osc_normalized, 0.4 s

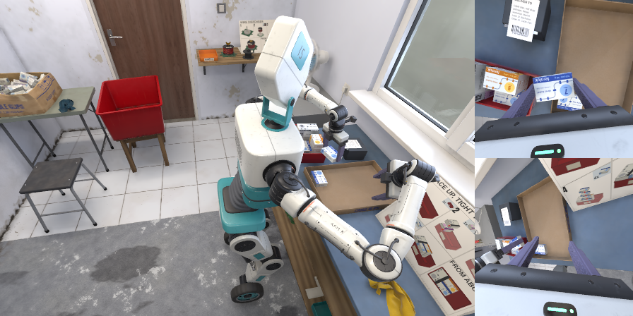R 466 -178 225, 15 48 -86, -34 -80 -50, 78. L 454 144 125, 19 5 -98, 26 -97 0, 93. Base. Camera -185 -707 955, 12 72 -68, 99 -15 1

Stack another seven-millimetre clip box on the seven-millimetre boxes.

[0.000, 0.000, 0.000, 0.000, 0.000, 0.000, -0.22, -0.241, 0.538, 0.105, 0.000, 0.000, -0.348, -0.30, 0.000, 0.000, 0.000]
